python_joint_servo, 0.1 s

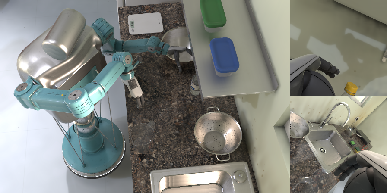R joints 117 -10 -92 92 -97 104 -57, 388 86 1227, 1 0 -100, 90 -44 0, 52, tips 15 13 124, 24 80 125, 6 80 125. L joints -14 15 36 128 28 -37 65, 429 466 1131, 90 -28 -34, -37 -90 -24, 95, tips 15 9 124, 21 -101 126, 4 -102 125. Torso joints 426. Camera 946 -515 2658, -32 38 -86, 77 63 -1
right.servo_j([2.039, -0.171, -1.613, 1.598, -1.699, 1.821, -0.990])
right.gripper.move(0.052)
right.move_thumb(0.015, 0.013, 0.124)
right.move_index(0.024, 0.080, 0.125)
right.move_middle(0.006, 0.080, 0.125)
left.servo_j([-0.250, 0.263, 0.633, 2.230, 0.483, -0.644, 1.130])
left.gripper.move(0.095)
left.move_thumb(0.015, 0.009, 0.124)
left.move_index(0.021, -0.101, 0.126)
left.move_middle(0.004, -0.102, 0.125)
torso.move(0.426)

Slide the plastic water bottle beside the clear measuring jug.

right.servo_j([2.024, -0.214, -1.621, 1.582, -1.680, 1.840, -0.924])
left.servo_j([-0.183, 0.078, 0.596, 2.209, 0.276, -0.573, 1.220])
left.move_thumb(0.015, 0.009, 0.125)
left.move_index(0.021, -0.103, 0.125)
